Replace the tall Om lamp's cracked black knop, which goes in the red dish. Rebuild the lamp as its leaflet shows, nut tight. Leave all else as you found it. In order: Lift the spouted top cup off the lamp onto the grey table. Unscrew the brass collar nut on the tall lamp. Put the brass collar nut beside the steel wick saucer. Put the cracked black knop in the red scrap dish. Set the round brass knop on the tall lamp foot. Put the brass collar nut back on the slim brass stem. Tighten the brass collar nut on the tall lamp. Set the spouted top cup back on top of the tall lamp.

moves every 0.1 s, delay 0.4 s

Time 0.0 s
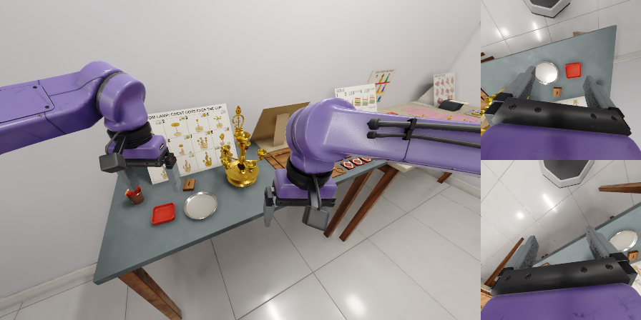C536 R529578303500600500400500501094e604525265 L449570321500600500400500501094e392527261 E501537

hold
E510500
E535500
E568500
E593500
E601500
E587501
E556501
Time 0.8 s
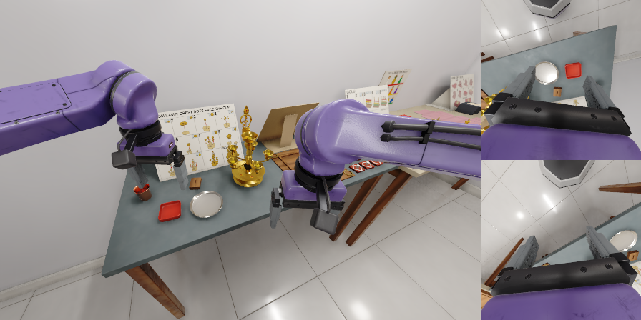C536 R534578300500600500400500509094e606525257 L456570324500600500400500509094e395527269 E505537

hold
hold
hold
hold
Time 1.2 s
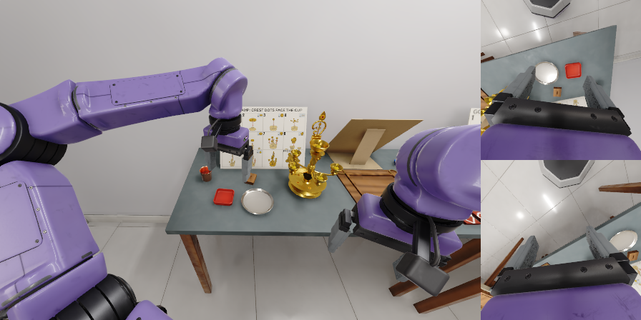C537 R559578282500600500412500547094e608525214 L497570334500600500412500547094e418527307 E528537

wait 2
B501500500
B508500500
B520500500
B534500500
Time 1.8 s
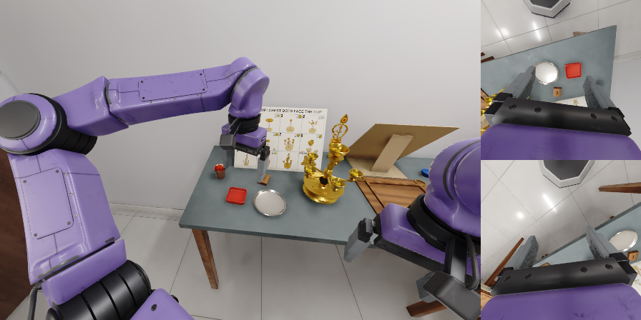C537 R562578278500600500415500552094e607525208 L503570334500600500415500552094e423527312 E531537

B546500499
B555500499
B560500500
B560500500
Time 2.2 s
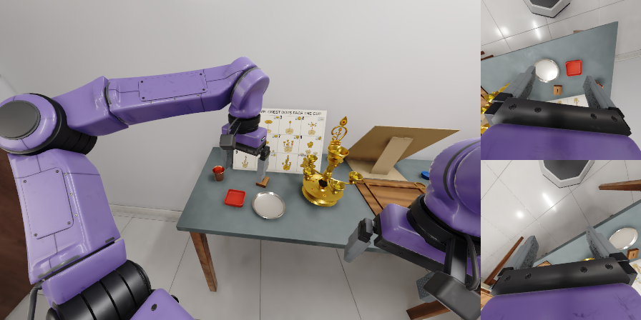C536 R562577279500600501415500552094e607525207 L503569335500600501415500552094e423527312 E531537

B557500499
B550500499
B540500500
B528500500
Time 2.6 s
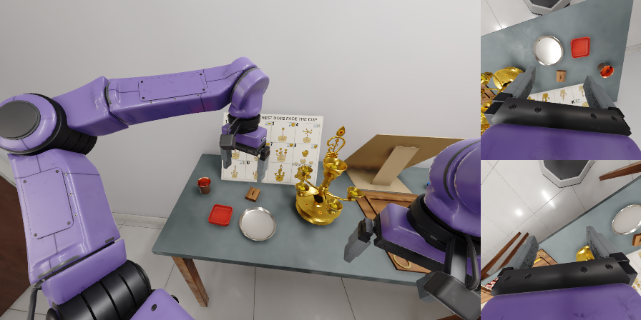C537 R562578278500600500415500552094e605525205 L503570334500600500415500552094e421527309 E531537

B513500500
hold
hold
hold
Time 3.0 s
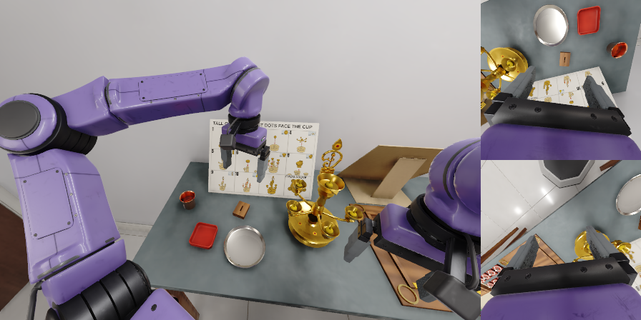C537 R562578278500600500415500552094e606525205 L503570334500600500415500552094e422527310 E531537

hold
hold
hold
hold
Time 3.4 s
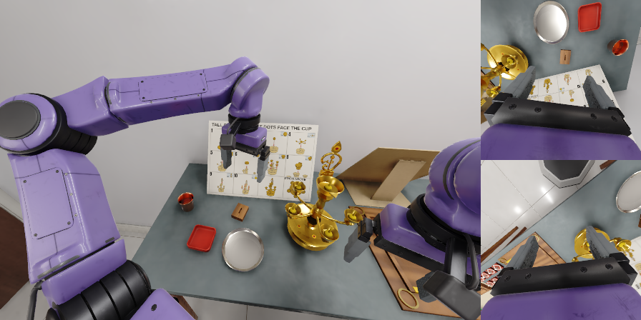C537 R562578279500600500415500552094e608525208 L503570335500600500415500552094e423527313 E531537

hold
hold
hold
E489512
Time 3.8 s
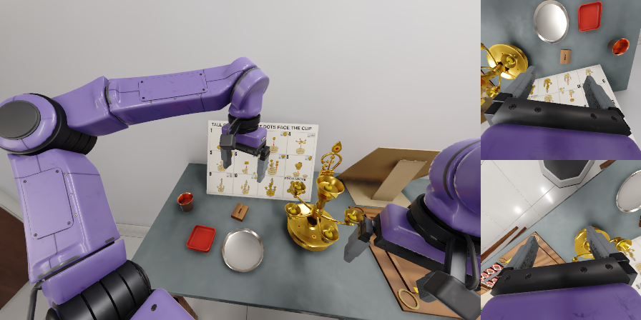C537 R562578278500600500415500552094e607525208 L503570334500600500415500552094e423527312 E531537

E469535
E450556
E446560
E461543
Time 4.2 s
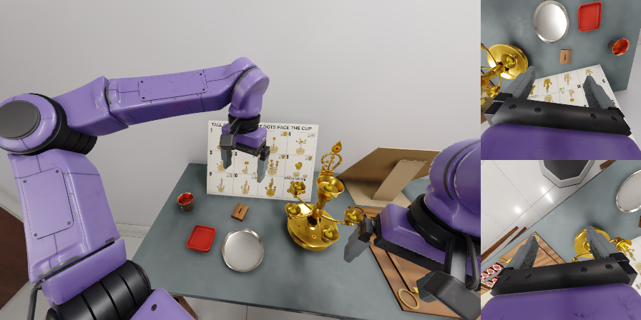C537 R562578278500600500415500552094e607525208 L503570334500600500414500552094e423527312 E531537

hold
hold
hold
hold
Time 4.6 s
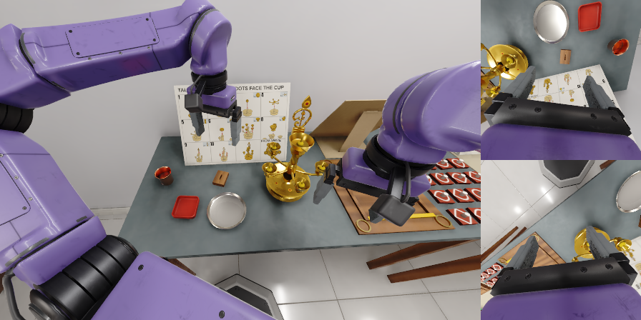C549 R552574292500600500406500535094e609521231 L483566336500600500406500535094e409523299 E521549

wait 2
R484498494496498510500 L499491499500494500500e500500501
R467494487492496521500 L499480498500486500500e501501502
R443483480488495538500 L498464497500475500500e503499502
R427468477485494550500 L497453496500467500500e507493497
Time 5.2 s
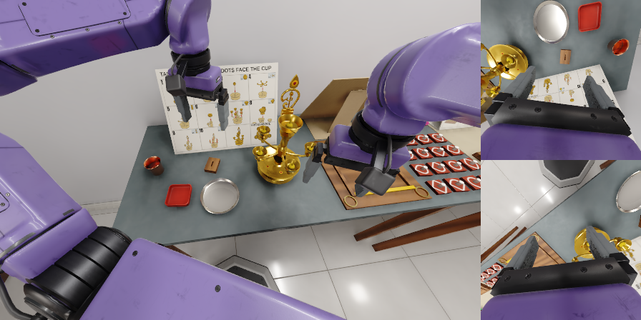C552 R549573295500600500405500531094e609520236 L479565336500600500405500531094e406522295 E518552

R422449480485496559500 L497450495500466500500
R426433487486499563500 L497455495500470500500
R438418499489504563500 L498466496500477500500
R451409511490509561500e517534512 L499476497500484500500
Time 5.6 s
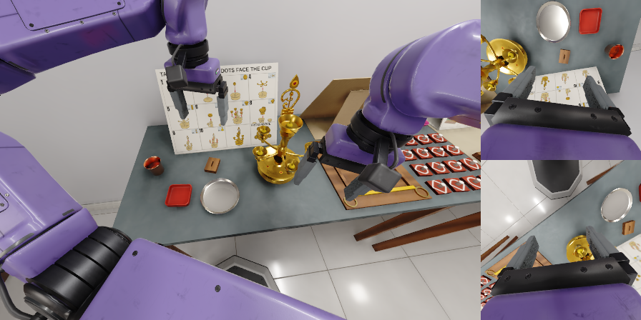C552 R541571292482598493405484528094e612523238 L478560335500600500402500519094e406522296 E518552

R468405525492514559500 L499486499500490500500
R484405537492519556500
R501410550492524551500
R515417560490528547500
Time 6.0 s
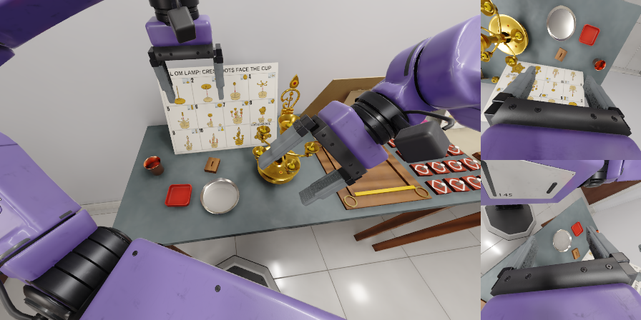C552 R516553287427565479432434532094e618532243 L477545334500600500401500484094e409518293 E518552

R529429568489532542500
R541442574486534537500
R551459578483536531500
R558475579480537526500
